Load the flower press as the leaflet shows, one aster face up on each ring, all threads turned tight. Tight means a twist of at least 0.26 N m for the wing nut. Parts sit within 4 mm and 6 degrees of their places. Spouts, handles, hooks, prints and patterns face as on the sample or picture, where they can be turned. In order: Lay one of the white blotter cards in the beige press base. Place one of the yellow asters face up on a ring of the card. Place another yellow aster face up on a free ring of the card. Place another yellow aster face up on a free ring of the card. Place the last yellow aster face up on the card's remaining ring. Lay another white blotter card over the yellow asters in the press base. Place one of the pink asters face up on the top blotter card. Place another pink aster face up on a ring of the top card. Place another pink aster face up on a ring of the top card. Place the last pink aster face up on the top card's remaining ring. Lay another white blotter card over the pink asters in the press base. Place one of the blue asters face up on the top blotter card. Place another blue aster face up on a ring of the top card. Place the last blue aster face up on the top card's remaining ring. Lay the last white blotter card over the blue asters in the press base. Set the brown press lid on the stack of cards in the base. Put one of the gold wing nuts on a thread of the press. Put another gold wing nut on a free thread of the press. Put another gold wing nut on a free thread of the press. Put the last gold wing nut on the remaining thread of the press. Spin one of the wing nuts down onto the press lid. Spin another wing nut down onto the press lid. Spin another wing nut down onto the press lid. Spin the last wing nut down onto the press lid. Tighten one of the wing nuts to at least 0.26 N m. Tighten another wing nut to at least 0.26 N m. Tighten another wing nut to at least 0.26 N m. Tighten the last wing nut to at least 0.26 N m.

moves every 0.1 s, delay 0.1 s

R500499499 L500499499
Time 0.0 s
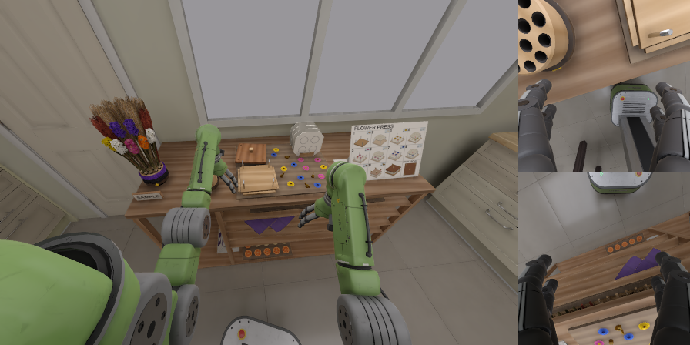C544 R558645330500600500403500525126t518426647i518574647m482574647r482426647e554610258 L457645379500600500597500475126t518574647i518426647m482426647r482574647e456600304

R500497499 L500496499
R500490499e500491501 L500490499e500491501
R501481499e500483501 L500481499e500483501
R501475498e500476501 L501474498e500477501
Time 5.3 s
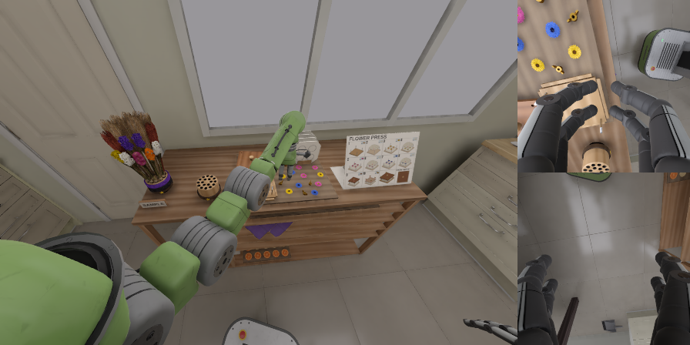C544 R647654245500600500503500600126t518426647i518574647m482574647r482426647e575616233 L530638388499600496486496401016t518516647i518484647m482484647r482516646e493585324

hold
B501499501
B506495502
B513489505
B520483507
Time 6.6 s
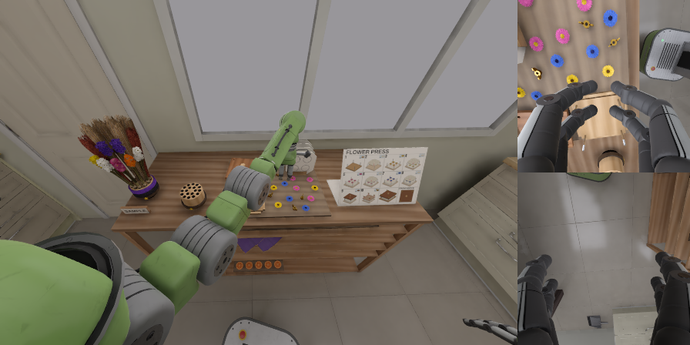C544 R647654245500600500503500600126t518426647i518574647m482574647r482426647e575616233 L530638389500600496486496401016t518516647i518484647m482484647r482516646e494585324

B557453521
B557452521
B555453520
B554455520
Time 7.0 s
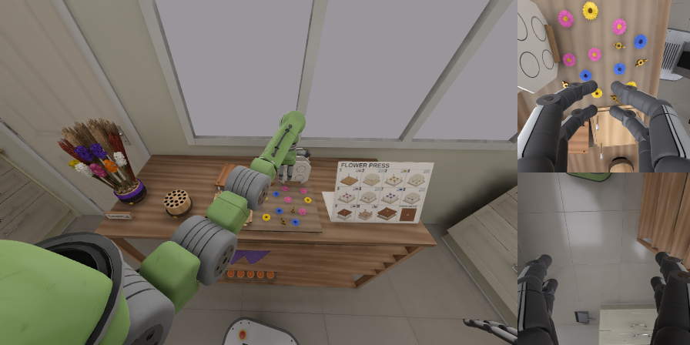C544 R647654245500600500503500600126t518426647i518574647m482574647r482426647e574616233 L530638389499600496486496401016t518516647i518484647m482484647r482516646e493585324

B552457519
B548460518
B543463516
B539467515
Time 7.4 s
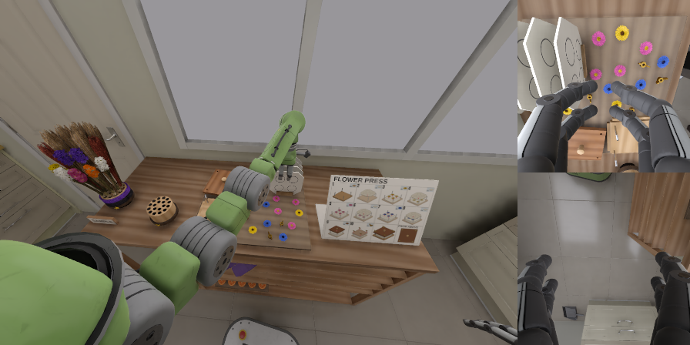C544 R646654245500600500503500600126t518426647i518574647m482574647r482426647e574616233 L529638388499600496486496401016t518516647i518484647m482484647r482516646e492585323

B533472513
B527477510
B520483507
B514488505
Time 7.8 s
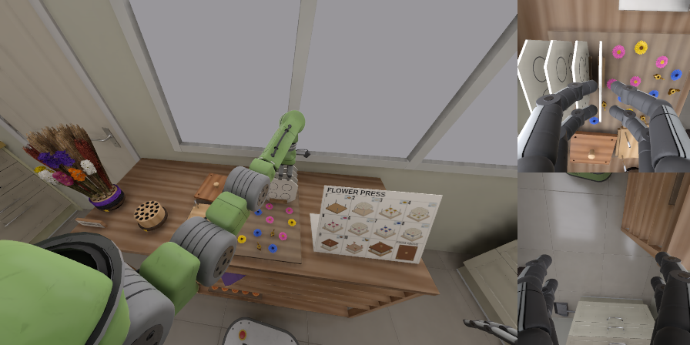C544 R646654244500600500503500600126t518426647i518574647m482574647r482426647e573616232 L529639388499600496486496401016t518516647i518484647m482484647r482516646e492585323

B507494503
hold
hold
hold
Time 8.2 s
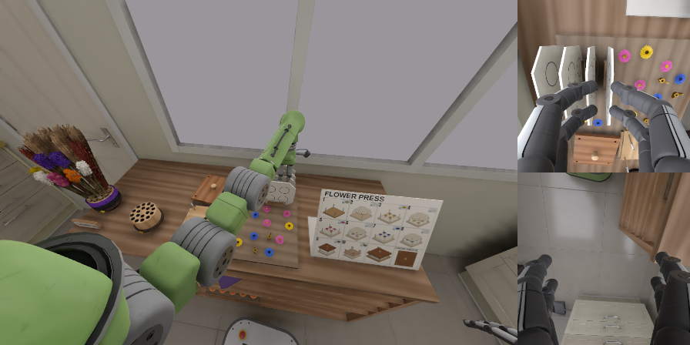C544 R646654244500600500503500600126t518426647i518574647m482574647r482426647e573616232 L529638388499600496486496401016t518516647i518484647m482484647r482516646e492585323

hold
hold
hold
hold
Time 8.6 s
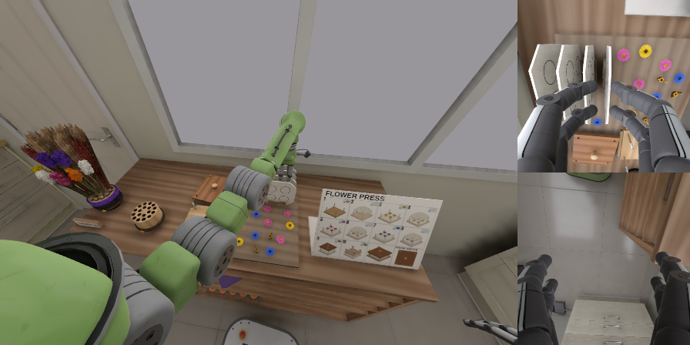C544 R647654245500600500503500600126t518426647i518574647m482574647r482426647e575616233 L530638389500600496486496401016t518516647i518484647m482484647r482516646e494585324

hold
hold
L496500497
L495501497
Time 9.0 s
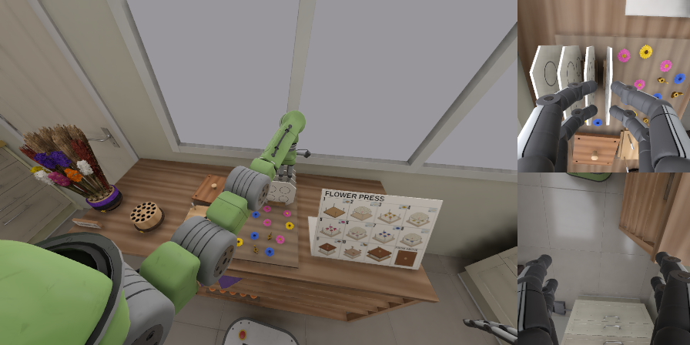C544 R647654245500600500503500600126t518426647i518574647m482574647r482426647e574616233 L530638388499600496486496401016t518516647i518484647m482484647r482516646e493585323

L492504497
L488507496
L487510495
L487513494
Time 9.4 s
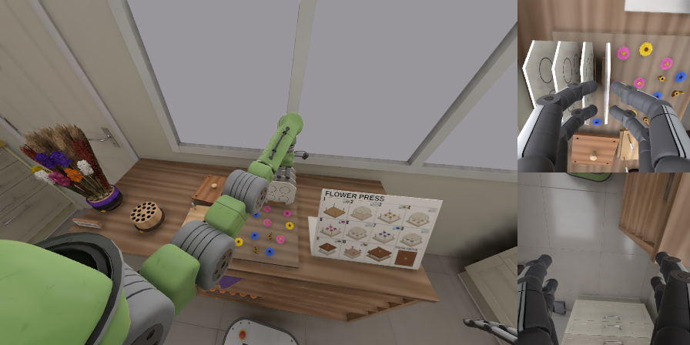C544 R647654245500600500503500600126t518426647i518574647m482574647r482426647e574616233 L527640388499600496486496401016t518516647i518484647m482484647r482516646e491588322

L490514495500501500500
L494513497
L497509498
L499506499
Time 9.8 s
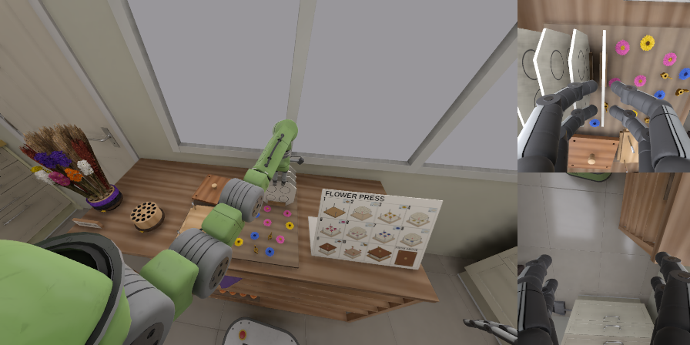C544 R647654245500600500503500600126t518426647i518574647m482574647r482426647e575616233 L524646386499600496486496401016t518516647i518484647m482484647r482516646e489594321

L499502499
hold
Lt500497500i500503500m500503500r500498500
Lt500495500i500505500m500505500r500496500
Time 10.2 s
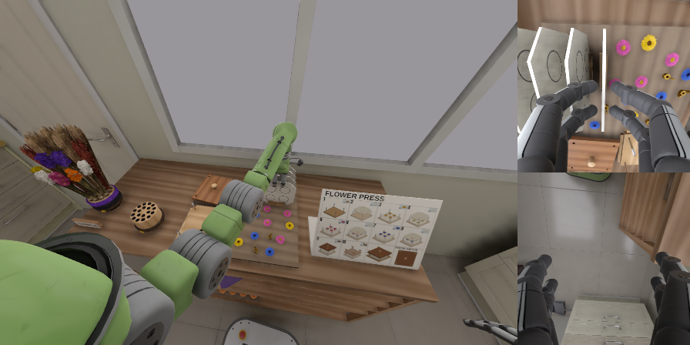C544 R647654245500600500503500600126t518426647i518574647m482574647r482426647e575616233 L524648386499600496486496401016t518516647i518484647m482484647r482516646e489595320

Lt500495500i500505500m500505500r500496500
Lt500495500i500505500m500505500r500495500
Lt500495500i500505500m500505500r500495500
Lt500495500i500505500m500505500r500495500
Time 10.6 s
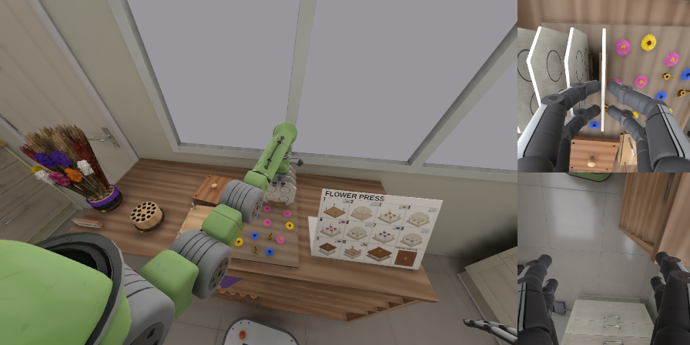C544 R647654245500600500503500600126t518426647i518574647m482574647r482426647e575616233 L524647386499600496486496401006t518510647i518489647m482489647r482512646e489595320

Lt500495500i500506500m500506500r500495500
Lt500499500i500503499m500502499r500499500
Lt500494497i500510495m500509495r500492496
Lt500489494i500517491m500516491r500485492
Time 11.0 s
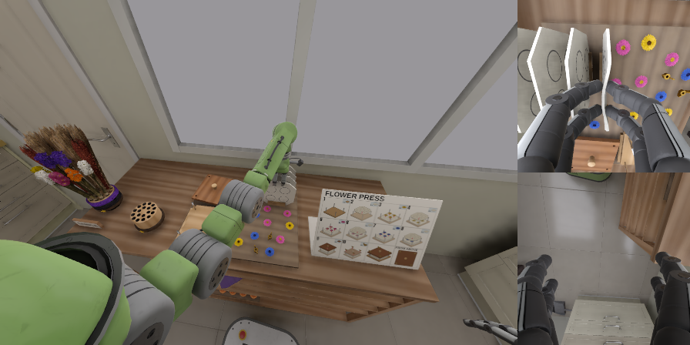C544 R647654245500600500503500600126t518426647i518574647m482574647r482426647e575616233 L524647386499600496485496401001t518508648i518491648m482492648r482509647e489595320

L498499499t500485492i500521489m500520489r500480489
L498494499m500519490r500481490
L498488498t500487493r500482491
L497480496
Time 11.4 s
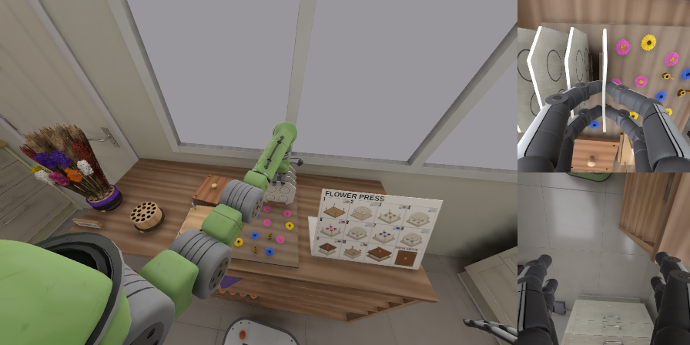C544 R647654245500600500503500600126t518426647i518574647m482574647r482426647e575616233 L524647386499600496486496401000t518507646i518492647m482493646r482507646e489595320

L495475492500501501500
L489475484499504503500
L482479475498507505500
L475487469498509507500
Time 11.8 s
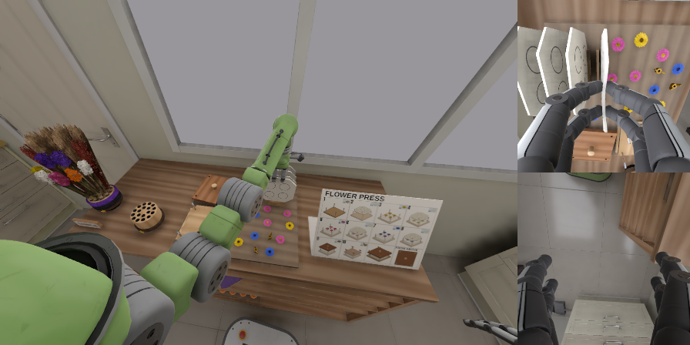C544 R647654245500600500503500600126t518426647i518574647m482574647r482426647e575616233 L522638383498600496483496402000t518507646i518492647m482493646r482508646e488591318

L472494467498511508500
L472499471498513510500
Re501501500 L474501478499515511500e494498479
L476502484500516512500
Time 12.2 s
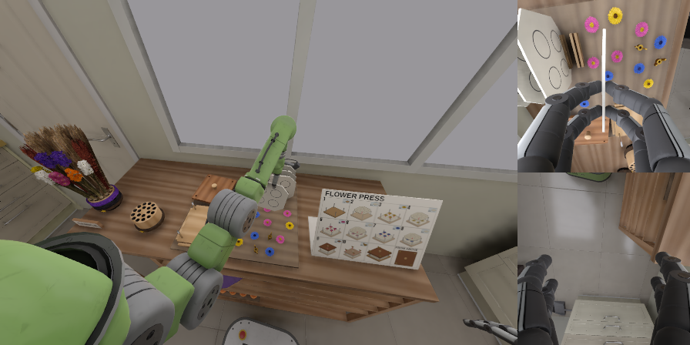C544 R647654245500600500503500600126t518426647i518574647m482574647r482426647e575616233 L512634371487599496469492405000t518507646i518493647m482493646r482508646e484592308

L477502487500516512500
L477502488500516512500
L476500489500516512500
L477499491499515512500
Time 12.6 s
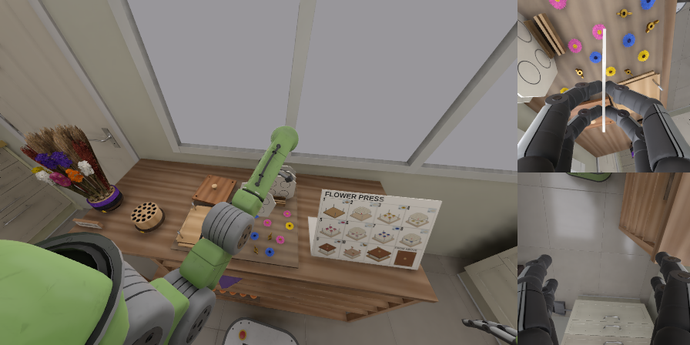C544 R647655245500600500503500600126t518426647i518574647m482574647r482426647e575617233 L502636366470595502450486414000t518507646i518493647m482493646r482508646e482595300

L478497493499514512500
L479495496497513514500
L479492498496512515500
L480491499496512515500
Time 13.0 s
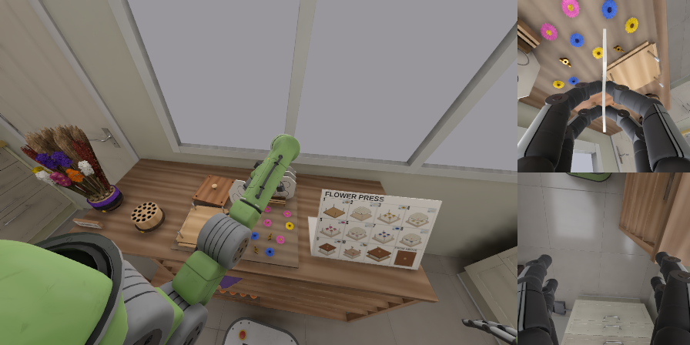C544 R647655245500600500503500600126t518426647i518574647m482574647r482426647e575617233 L493635364455589508437474427000t518507646i518493647m482493646r482508646e481597295

L480491498496512515500
L479491497496512515500
L479491497496512515500
L479493497495512515500
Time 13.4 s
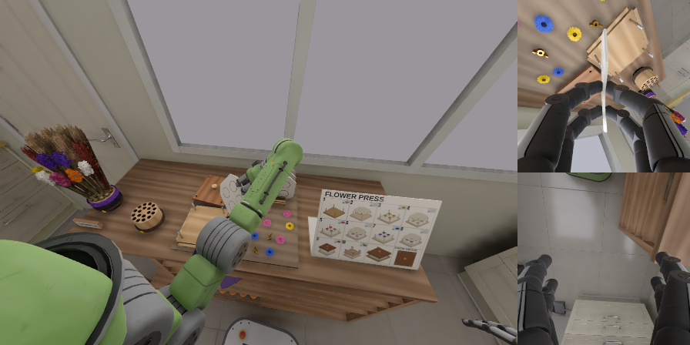C544 R647655245500600500503500600126t518426647i518574647m482574647r482426647e575617233 L484631363439578512433457440000t518507646i518493647m482493646r482508646e480598292

L479494497494511514500
L478498495493510514500
L477502493491509514500
L477507490489508513500
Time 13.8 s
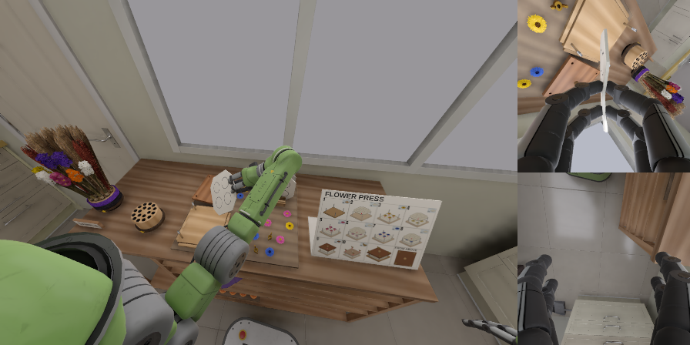C544 R647655245500600500503500600126t518426647i518574647m482574647r482426647e575617233 L475628362427566517435439456000t518507646i518493647m482493646r482508646e479604289

L476510489487507512500
L476512487486506512500i500520489m500518491
L475512487486506512500
L475512487486506512500
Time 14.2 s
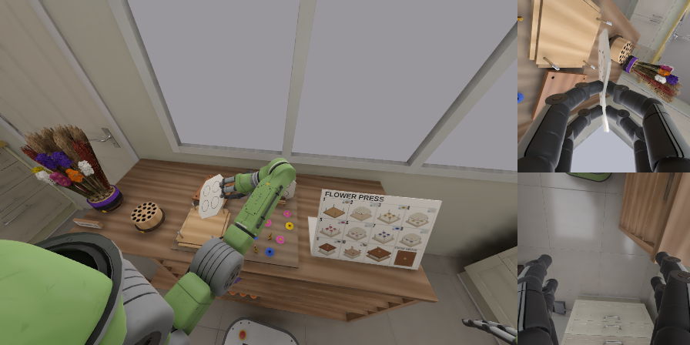C544 R647655245500600500503500600126t518426647i518574647m482574647r482426647e575617233 L466632358418555515443421475000t518507646i518493647m482493646r482507646e476611285

L476512487486506512500
L479511489487505511500
L481509491489505509500
L486507493492503507500
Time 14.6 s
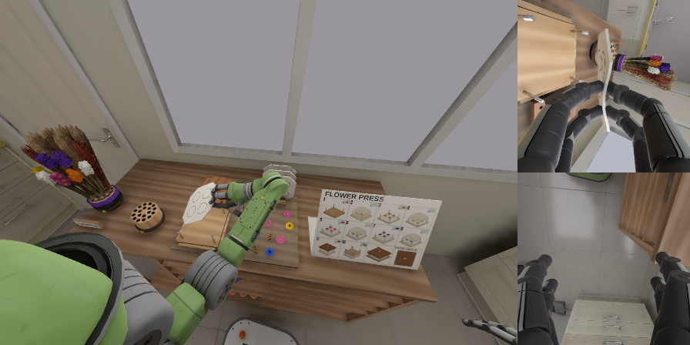C544 R647655245500600500503500600126t518426647i518574647m482574647r482426647e575617233 L457636353411543513456410496000t518507646i518493646m482493646r482507646e472619280

L491504494495502505500
L495502497
hold
hold
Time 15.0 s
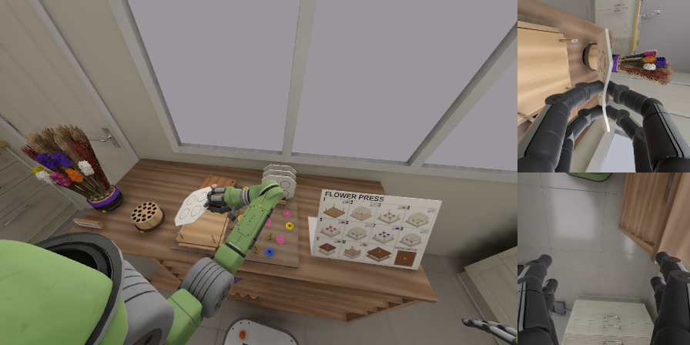C544 R647655245500600500503500600126t518426647i518574647m482574647r482426647e575617234 L453638351408537513463407505000t518507646i518493646m482493646r482507646e470621278

hold
L500504499
L501509500
L502518500
L502526500
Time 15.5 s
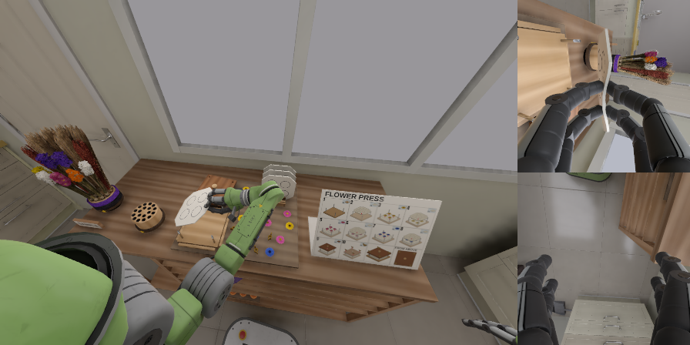C544 R647655245500600500503500600126t518426647i518574647m482574647r482426647e575617234 L453640351408537513463407505000t518507646i518493646m482493646r482507646e470622278

L501533500
L500537500500501499500
L499537499
L499536499
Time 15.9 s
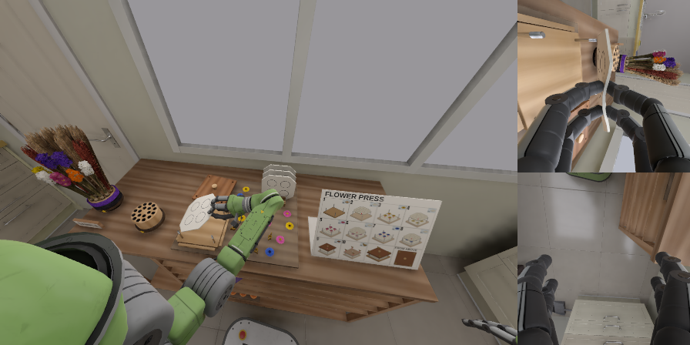C544 R647655245500600500503500600126t518426647i518574647m482574647r482426647e575617233 L454653352408537513463407505000t518507646i518493646m482493646r482507646e470625278

L501531499
L502527498500500499500t500490495i500515493m500513494r500486494
L504520498500500497500t500496498i500505498m500505498r500495498
L504516499500500495500t500501500i500499500m500499500r500501500
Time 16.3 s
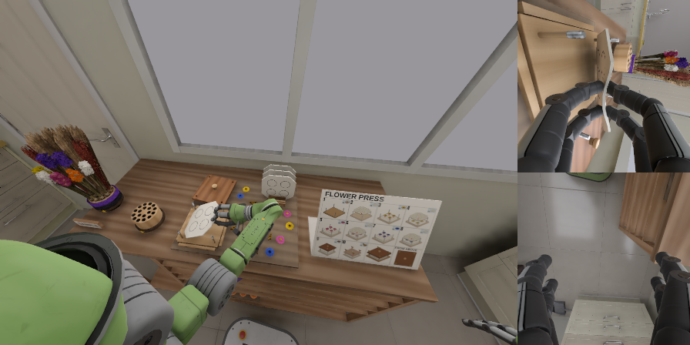C544 R647655245500600500503500600126t518426647i518574647m482574647r482426647e575617233 L454665352408538513463407505000t518507646i518493646m482493646r482508646e471628279

L503511499499500492500t500501500i500499500m500499500r500501500
L501509499499500490500t500502500i500498500m500498500r500502500
L500505499499500488500t500502500m500498500r500502500
L500504499498500488500t500506500i500494500m500494500r500506500
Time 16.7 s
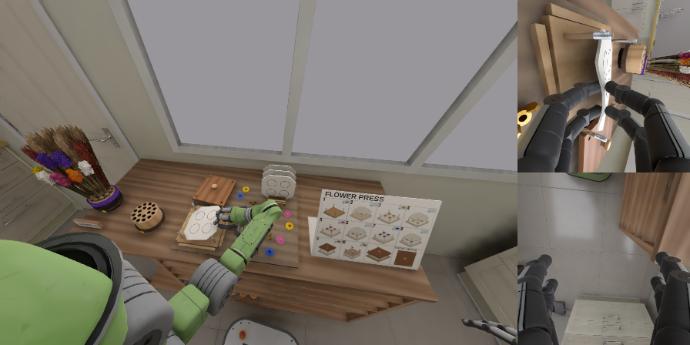C544 R647655245500600500503500600126t518426647i518574647m482574647r482426647e575617233 L456672351412546512454411506003t518509647i518490647m482491647r482510646e471628279

L499504499498500488500t500511500i500489500m500489500r500511500
L498504500498500488500t500512500i500488500m500488500r500512500
L498503500499500487500r500508500
L497503499499500488500
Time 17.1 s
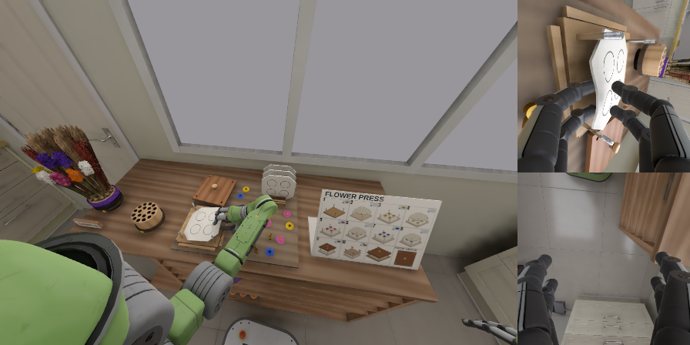C544 R647655245500600500503500600126t518426647i518574647m482574647r482426647e575617234 L457674351422561511439421508022t518519647i518482647m482482647r482519646e468627277

L497504499498500488500
L496505499498500488500r500501500
L497505500498500487500
L496505500498500488500
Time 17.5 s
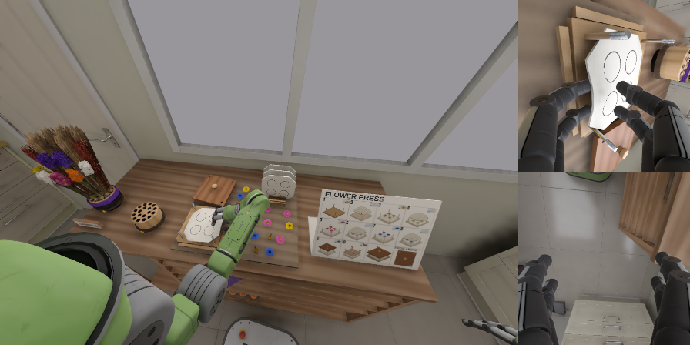C544 R647655245500600500503500600126t518426647i518574647m482574647r482426647e575617234 L456676351432572510428431510030t518523647i518477647m482477647r482522646e465627275

L497505500499500489500
L497505499499500490500
L499504499499500492500
L500502499499500494500
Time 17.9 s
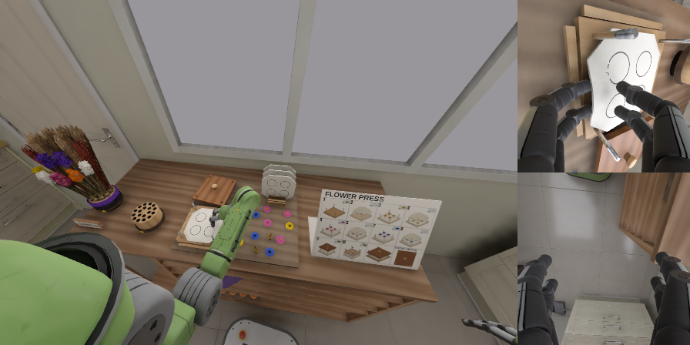C544 R647655245500600500503500600126t518426647i518574647m482574647r482426647e575617233 L456679351446584508417446511030t518523647i518477647m482477647r482523646e463627274

hold
L500500499
L501499499
L502497499500500499500
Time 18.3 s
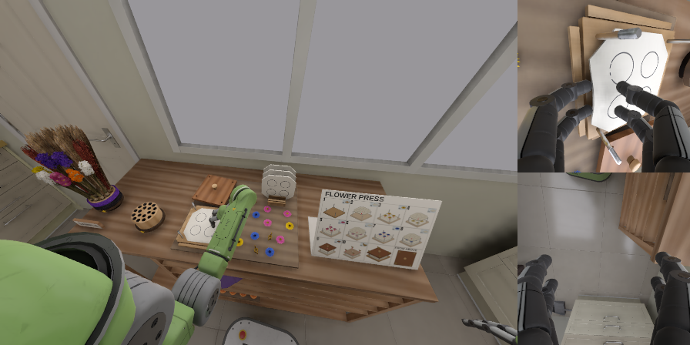C544 R647655245500600500503500600126t518426647i518574647m482574647r482426647e575617234 L456680351451587507414450512030t518523647i518477647m482477647r482523646e462626274

L504492499500500497500
L506487499499500494500
L508481498499500491500
L510477498499500488500
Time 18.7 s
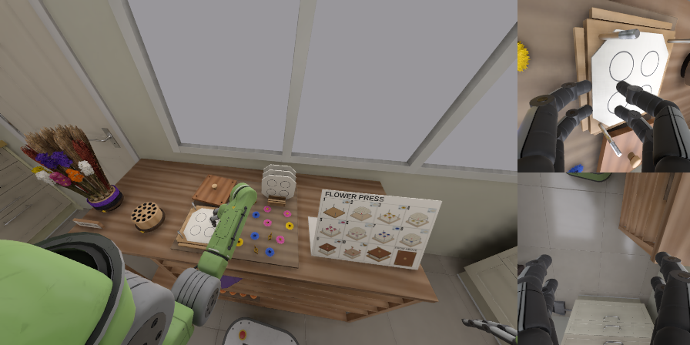C544 R647655245500600500503500600126t518426647i518574647m482574647r482426647e575617233 L458677351454589507412454512030t518523647i518477647m482477647r482523646e462625274

L509476497498500488500
L508478498498500488500
L505484498498500491500
L503489499499500494500
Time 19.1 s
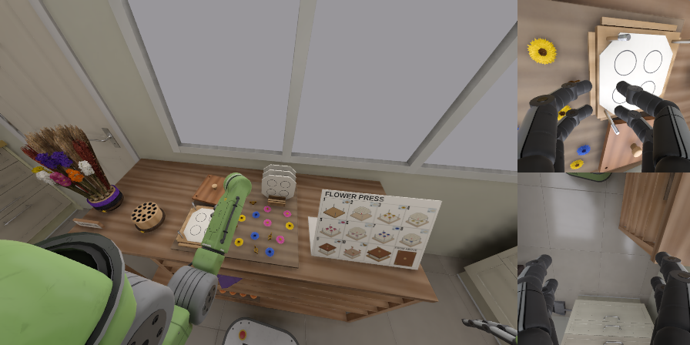C544 R647655245500600500503500600126t518426647i518574647m482574647r482426647e575617234 L463668350470595505406469513030t518523647i518477647m482477647r482523646e461620274

hold
hold
hold
hold
